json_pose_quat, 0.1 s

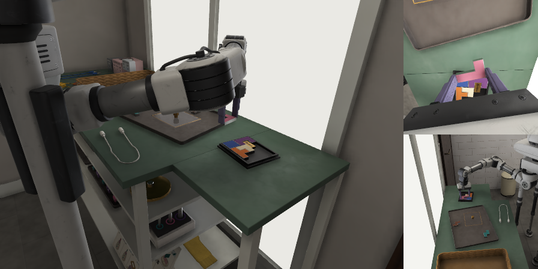R 659 -334 86, 0 0 -100, 90 -44 0, 64. Base. Camera -143 -457 403, 87 23 -43, 27 -96 3
{"arm": {"position": [0.659, -0.334, 0.086], "rotation": [0.002, -0.849, -0.528, 0.000], "gripper": 0.064}, "base": [0.000, 0.000, 0.000]}

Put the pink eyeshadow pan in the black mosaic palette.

{"arm": {"position": [0.627, -0.384, 0.086], "rotation": [0.002, -0.884, -0.468, 0.000], "gripper": 0.059}}
